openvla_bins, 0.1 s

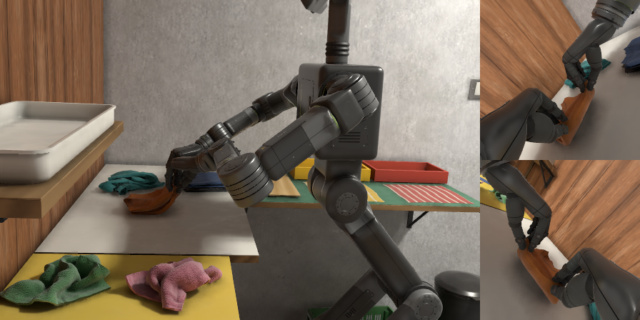R -209 63 1623, -38 92 -7, -70 -34 -63, 1, tips 16 36 124, 22 52 126, 4 52 127, -13 47 122, -28 49 109. L -191 83 1521, -40 82 40, 74 55 -39, 2, tips 15 -38 126, 21 -55 127, 2 -55 128, -13 -48 121, -28 -49 109. Base. Camera 1283, 5 -98 -20

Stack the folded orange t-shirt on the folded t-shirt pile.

123 120 125 128 128 128 0 128 128 128 128 128 128 128 128 128 128 128 128 128 128 128 123 120 125 128 127 128 0 128 128 128 128 128 128 128 128 128 128 128 128 128 128 128 128 128 128
